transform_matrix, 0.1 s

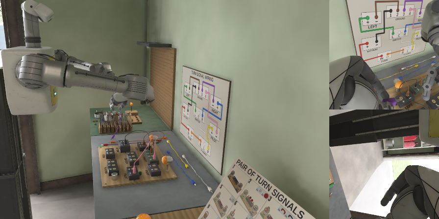R 436 203 259, -13 70 -70, -98 -19 0, 13, tips 15 30 134, 17 71 135, 7 47 80, -11 43 72. L 468 319 302, -10 -54 -84, -98 19 0, 0, tips 17 -40 134, 17 -62 135, 7 -49 68, -11 -46 60. Base. Camera 280 -1317 680, 28 92 -27, 96 -28 3
right matrix: 0.132 -0.982 -0.132 0.436 -0.692 -0.187 0.697 0.203 -0.710 -0.001 -0.705 0.259; gripper: 0.013; thumb: 0.015 0.030 0.134; index: 0.017 0.071 0.135; middle: 0.007 0.047 0.080; ring: -0.011 0.043 0.072
left matrix: -0.158 -0.982 -0.098 0.468 -0.821 0.186 -0.540 0.319 0.549 -0.005 -0.836 0.302; gripper: 0.000; thumb: 0.017 -0.040 0.134; index: 0.017 -0.062 0.135; middle: 0.007 -0.049 0.068; ring: -0.011 -0.046 0.060
base: 0.000 0.000 0.000

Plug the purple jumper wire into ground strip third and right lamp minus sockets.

right matrix: 0.133 -0.981 -0.138 0.436 -0.694 -0.191 0.694 0.211 -0.708 0.003 -0.706 0.262; gripper: 0.014; index: 0.016 0.071 0.135; middle: 0.007 0.047 0.081
left matrix: -0.299 -0.935 -0.189 0.443 -0.787 0.354 -0.505 0.316 0.539 -0.002 -0.842 0.333; thumb: 0.018 -0.058 0.127; index: 0.020 -0.044 0.127; middle: 0.007 -0.048 0.068; ring: -0.011 -0.046 0.061
